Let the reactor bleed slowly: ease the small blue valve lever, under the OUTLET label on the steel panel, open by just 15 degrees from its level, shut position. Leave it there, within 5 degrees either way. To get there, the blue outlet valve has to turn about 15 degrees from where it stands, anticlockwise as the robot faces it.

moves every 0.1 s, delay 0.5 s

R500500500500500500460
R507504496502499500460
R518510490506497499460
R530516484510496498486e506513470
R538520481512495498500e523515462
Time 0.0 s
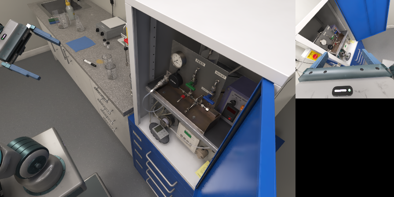C548 R427581361587546485464542417110e369568284

R544523482513494498500e533516459
R547523483514494498500e528519461
R546522485515494498500e520521466
R546522488514494498500e513521471
R548521490514493498500e502517479
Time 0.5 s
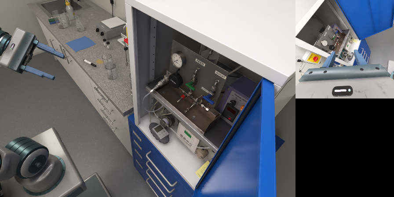C548 R438587356589545495469553421060e373573273

R549520490514494498500e498514485
R549518491514494498500
R550518493514494498500
R551517494514494498500e517504493
R550517495514494497500e526505492
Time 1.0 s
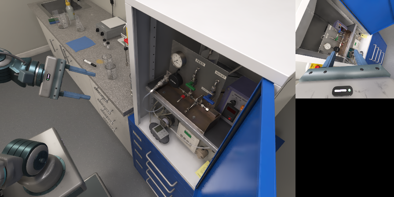C548 R463599349590541517479572434060e383583257

R551516496514494497500e538510488
R551516497514494498500e550521482
R552514499515494498500
R552514499515495497500
R553514500514495497500
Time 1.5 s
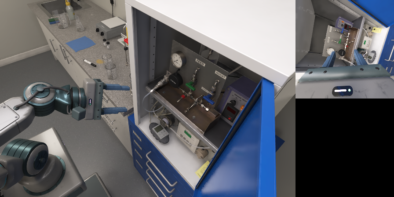C548 R489608346588532535488587452060e389586252

R553513501514495498500
R553512502514494498500
R553512502514495497500
R547512502513496498500
R537510502510496498500
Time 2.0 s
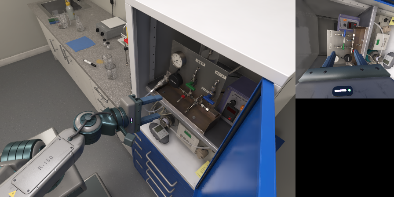C548 R516617346584517551495597475060e420605242

R522505501506498498500
R509502500503499499500
R502499500501500500500
hold
hold
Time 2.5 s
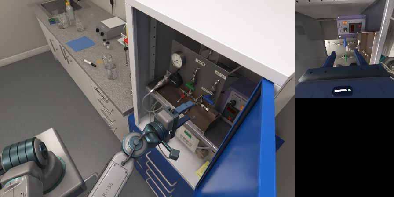C548 R541623348579502562499600497060e444634241

hold
hold
R499499499
hold
hold
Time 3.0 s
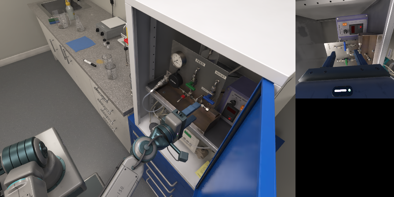C548 R543624348578500562500600500060e446638242

hold
R502500502500500500480
R509500507
R519500512
R528500519
R531500522
R528500521
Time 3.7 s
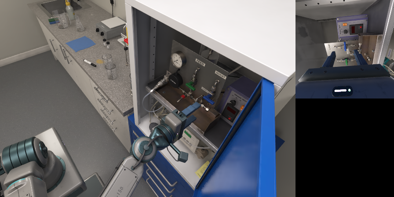C548 R543623348578500562500600500054e446637242

R522500517
R515500511
R510500507
R505500504
hold
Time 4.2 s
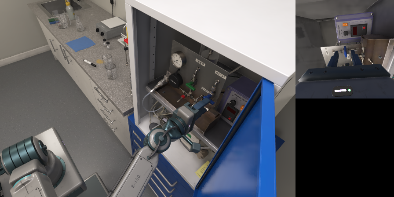C548 R556624357578500562500600500040e458637251

hold
hold
R500500500500500500460
hold
hold
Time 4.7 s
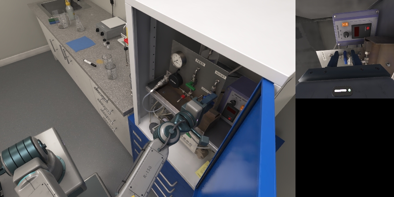C548 R561624361578500562500600500040e462638256

hold
hold
hold
R499499499500500500500
R499499499498500498500
R499498499496500497500
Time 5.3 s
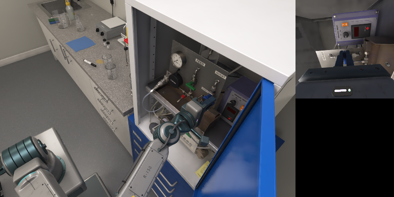C548 R561624361578500562500600499009e462638256

R499498499493500495500
R498497499492500493500
R498497499491500493500
R498497499491500493500
R498498499492500494500
R498498499494500495500
R498498499495500496500
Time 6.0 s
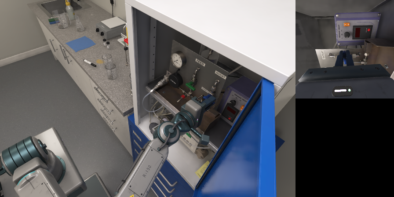C548 R561623361578500562506599492009e462635256

hold
hold
R498499499499500499531
hold
hold
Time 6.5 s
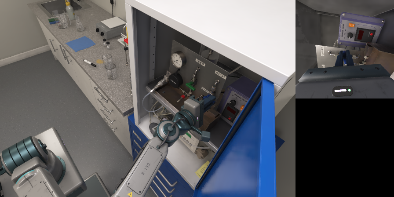C548 R561623361578500562515597480009e461632256

hold
R500501500500500500520
R492500494
R483500487
R471500477
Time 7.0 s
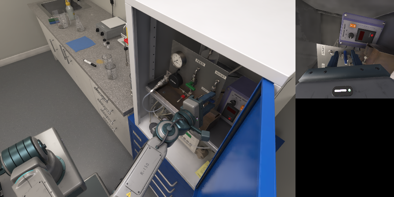C548 R560622360578500562517596479040e461631255

R463500471e463496471
R458500467
R457500468
R463500472500500501500
R471500478
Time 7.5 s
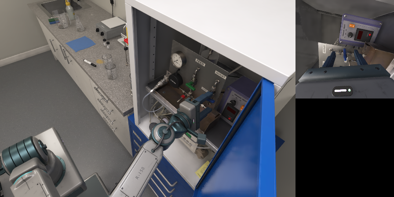C548 R554623356579500562517596479060e455632250

R484500488
R494500496
hold
hold
hold
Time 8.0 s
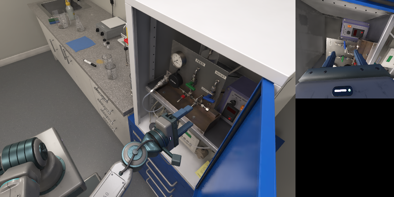C548 R534622340579500561516596479060e433630236

hold
hold
hold
hold
hold
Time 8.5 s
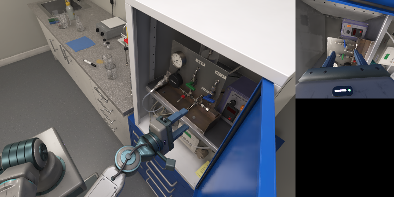C548 R533622339579500562516596479060e431630235

hold
hold
hold
hold
hold
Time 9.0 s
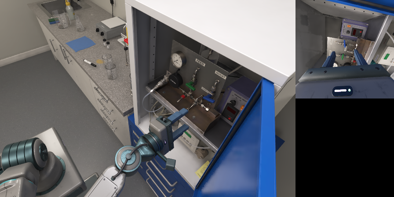C548 R533622339579500562516596479060e431630235

hold
hold
hold
hold
hold
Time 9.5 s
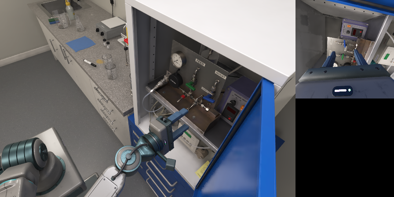C548 R533622339579500562516596479060e431630235

done
